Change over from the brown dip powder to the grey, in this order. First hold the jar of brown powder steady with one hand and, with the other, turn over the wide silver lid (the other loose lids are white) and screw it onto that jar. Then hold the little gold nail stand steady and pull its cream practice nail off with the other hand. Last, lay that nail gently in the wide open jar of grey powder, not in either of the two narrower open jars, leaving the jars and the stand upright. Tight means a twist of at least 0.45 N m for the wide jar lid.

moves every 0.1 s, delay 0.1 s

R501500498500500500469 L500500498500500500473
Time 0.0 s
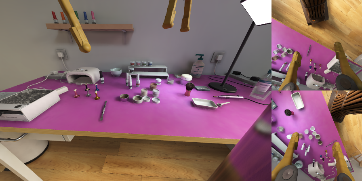C528 R535492338501600498426499433100e524404268 L467506288500600500426500433100e422438228

R497503500500499500500 L501502504506503501500
R491509503500498500500 L501506513514508502500
R481519506500496500500 L501511522523513503500
R472528509501495500500 L500513528528516504500
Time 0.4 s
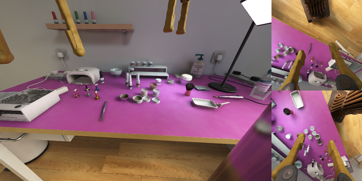C528 R533494339501600498427499432069e524405269 L466507290499600508423504437073e421438228

R464536512501494500500 L501514530531518504500
R458541514501493501500 L501513531532519504500
R455544515501492501500e470533540 L502513531533519504500
R453546516501491501500e469537540 L502513531533519504500
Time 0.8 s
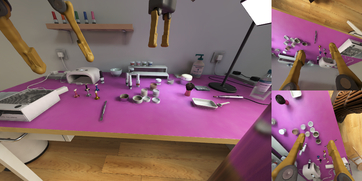C528 R519507344501600499433500426069e517410278 L466512302500589546410520461073e417440225

R453547516501491501500e468541540 L503513530533519504500
R453547516501491501500e470544539 L503513529532519504500e474550500
R453547516501492501500e470547538 L504513528532519503500
R452547516501492501500e471550536 L505513528533519503500
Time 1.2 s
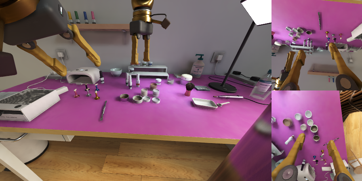C528 R503523350501600499440500420069e509420287 L466516313509567574404525489073e410452225

R454548515501492501500e473553535 L505513528533519504500
R458548513501491502500e475555533 L507512528533519504500
R467548511501492502500 L508511528533519504500
R476548507501493501500 L509511528534518504500
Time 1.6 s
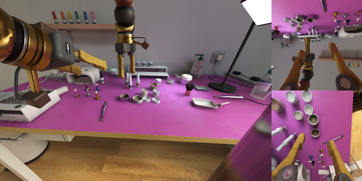C528 R491537354501600499447500415069e504430293 L468520321523541588404521515073e404470224

R485545505501494501500 L511510527534518504500
R492541502501495501500 L512510526533518505500
R497535501 L511511523527514504500
R500529499 L508513520517508503500
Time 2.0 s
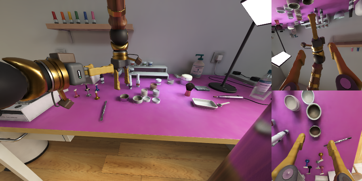C528 R485553357500600500453500412069e500443301 L473522332544506590410505544073e409508219

R501522498 L506512516
R502516499 L505507512503501501500
R502510499 L506502507
L504499504501500500500
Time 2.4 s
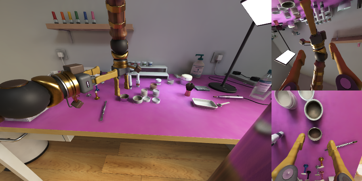C528 R485559357500600500453500412069e499447303 L474526336546500589411500546073e415519219

hold
hold
hold
hold
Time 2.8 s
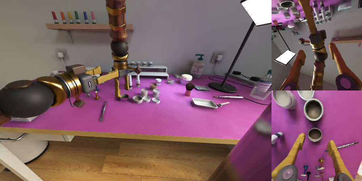C528 R485560357500600500453500412069e499448303 L475526337547500588412500547073e417520219

hold
hold
R502498498 L502496497
L503495497
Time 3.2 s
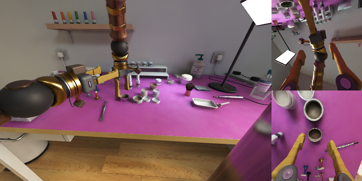C528 R485560356500600500453500412069e499448303 L475526337546500589411500546073e417520219

R502498498
hold
hold
hold
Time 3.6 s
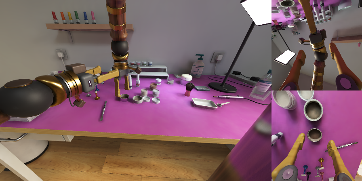C528 R485560356500600500453500412069e499447303 L475525337546500589411500546073e416520220

R502500499
R503502500
R504505501
R505506501 L501498499
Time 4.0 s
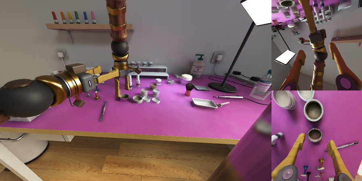C528 R485561357500600500453500412069e500448304 L475526337546500589411500546073e416519220

R505506501
R504506501
R504506501500500500500
R503506500
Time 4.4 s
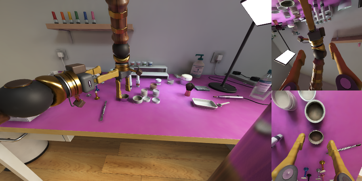C528 R486563357500600500453500412069e500449305 L475526337546500589411500546073e416520219

R503506500
R502506499
R502506499
R502507499
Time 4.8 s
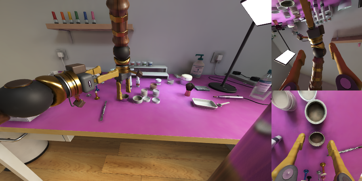C528 R487565358500600500454500411069e500452306 L475526337546500589411500546073e416520219

R502507499
R502507499
R502506499
R502506498
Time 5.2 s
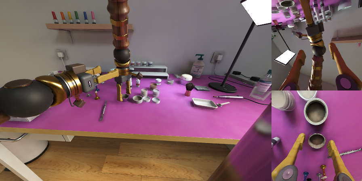C528 R487568358500600500453500411069e500453307 L475526337546500589411500546073e416520219

R502506498
R501507499
R501507499
R501506499e495524503
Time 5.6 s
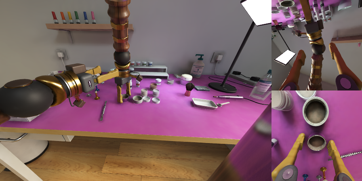C528 R487570358500600500453500411069e500455308 L475526337546500589411500546073e416520220

R502506499e495524503
R502499498e498516504 L501498498
hold
L501499499
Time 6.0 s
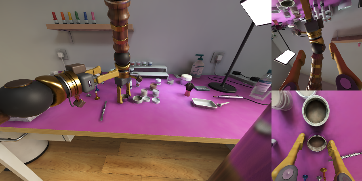C528 R486571358500600500453500411069e500456308 L475526337546500589411500546073e416520220

hold
hold
hold
R502498499
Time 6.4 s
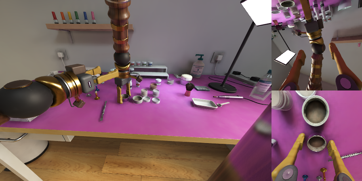C528 R487571358500600500453500411069e500455308 L475526337546500589411500546073e416520219

R502497500500500500475
hold
R502498500
hold
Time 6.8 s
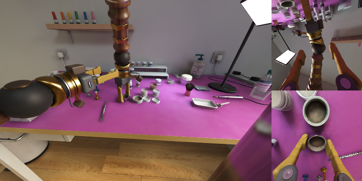C528 R487570358500600500454500411051e500455308 L475526337546500589411500546073e416520219

R502497498
R502488498
R501477498
R501461499
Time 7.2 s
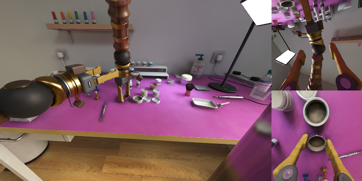C528 R487569358500600500454500411050e500455308 L475526337546500589411500546073e416520219

R501449498
R500438496e499475484
R497432492e498473479
R493432484
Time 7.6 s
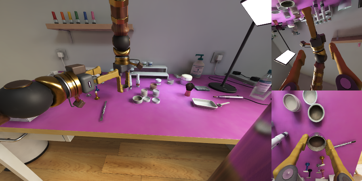C528 R486550357500600500454500411050e502440301 L475526337547500589411500547073e416520219

R489436477e502472476
R485447469e505475479
R483458465e507479484
R482472462e505486489
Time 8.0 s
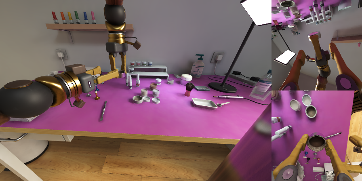C528 R482531349500600500453500412050e504427290 L475526337547500589411500547073e416520219

R482483463e503493495
R484492467e501499500
R487496472e499504504
R490498479e496507506
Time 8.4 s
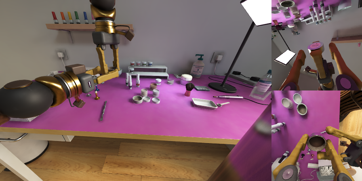C528 R477527339501600500453501411050e507422286 L475526337546500589411500546073e416520219

R493499484e493510506
hold
hold
hold
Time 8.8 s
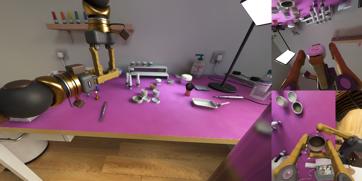C528 R474527335500600500453500412050e508420284 L475526337546500589411500546073e416520219

hold
L502497499500500500467
hold
hold
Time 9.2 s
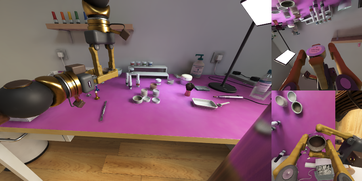C528 R474527335500600500453500411050e508420284 L475526337546500589411500546061e416520219

hold
hold
hold
R502499498500500500514
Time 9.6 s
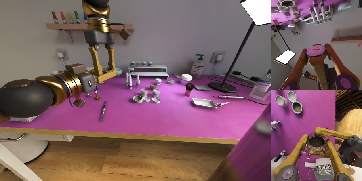C528 R474527335500600500454500411050e508420284 L475526337547500588412501547049e416520219

hold
hold
hold
R501497498
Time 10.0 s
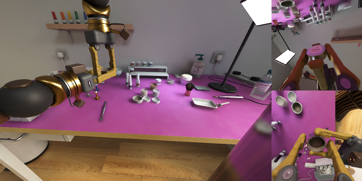C528 R474527335500600500454500411064e508420284 L475526337546500589411501546049e416520219

R501485498
R501471498e506499508
R501461499500499501500
R501461499 L502498498499500499500
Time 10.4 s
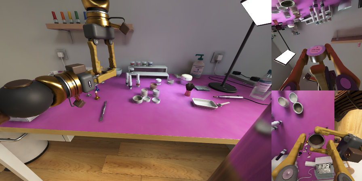C528 R474522334500600500454500411064e509418283 L475526337546500589411501546049e416520219

R501473499 L501498498494500489500
R501485498 L501498498488500477500
L501498499480500462500
L501498499475500451500
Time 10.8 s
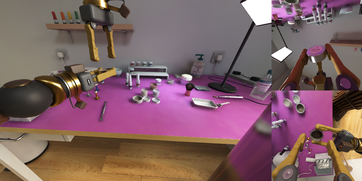C528 R474514335500600500454500411064e514414281 L475526337547500589413518546049e416520219

R501499499 L501498499471500444500
L501499498470500441500
L501498499469500441500
L502498499469500441500
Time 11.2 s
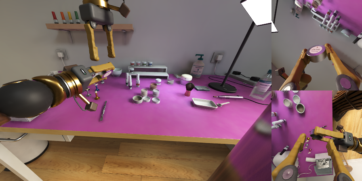C528 R474513335500600500454500411064e514414281 L475526337546500589451583526049e418522218

L502499499469500441500
L502499498469500440500
L501499498469500440500
L502500498469501440500
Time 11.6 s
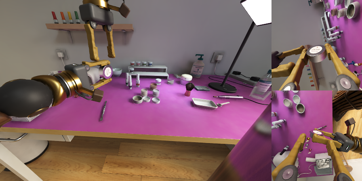C528 R474513335500600500454500411064e514414281 L475525337546500589515599492049e419524218

L502500498469501440500
L502500498469500441500
L503499498469500441500
R501501498 L504499497469501442500
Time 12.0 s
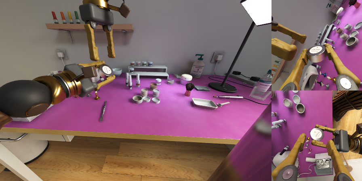C528 R474513335500600500454500411064e514414281 L475525337547500588571559463049e420526217

R501509498 L505499497473501448500
R501518498 L505500497477501457500
R501524499 L505500497485500472500
R502525499
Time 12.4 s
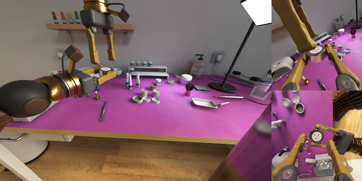C528 R474517334500600500454500411064e513415282 L475525337547499588588508453049e421527217

R502523499 L505499497
R501519498
R501514498
R501509498
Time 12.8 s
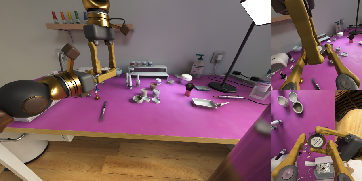C528 R474525335500600500454500411064e511418285 L475525337547500589589499453049e422528216

R501505499
hold
hold
hold
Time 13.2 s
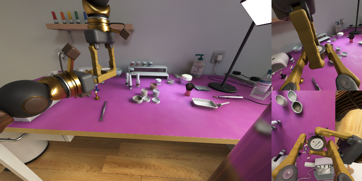C528 R474527335500600500454500411064e510419286 L475525337547500588588500453049e422528216

R502499498500500500479
hold
hold
hold
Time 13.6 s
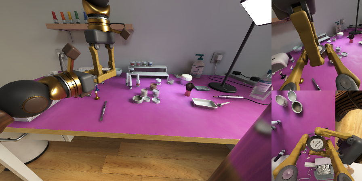C528 R474527335500600500454500411050e510419286 L475525337547500588588500453049e422528217

hold
hold
R501499499500500500504 L504499497500501500527
hold
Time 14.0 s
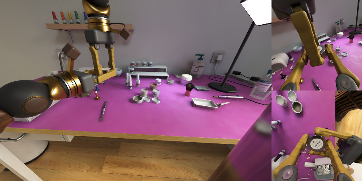C528 R474527335500600500454500411050e510419286 L475525337547500588588500453049e422528216

hold
hold
hold
hold
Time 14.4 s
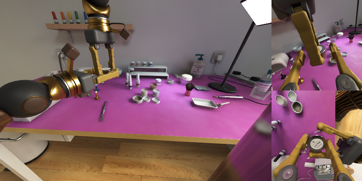C528 R474527335500600500454500411050e510419286 L475525337547500588588500453076e421527217

hold
hold
hold
hold
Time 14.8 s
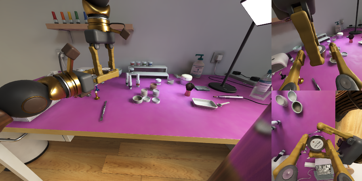C528 R474527335500600500454500411050e510419286 L475525337547500588588500453076e421527217

L504500497
hold
L504501497
hold
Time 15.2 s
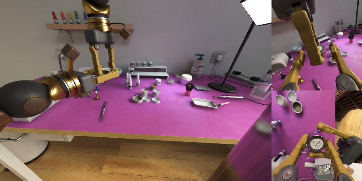C528 R474527335500600500454500411050e510419286 L475526337547499588588500453076e421527217

hold
hold
R506499507
R512500518
R519503532 L505499498
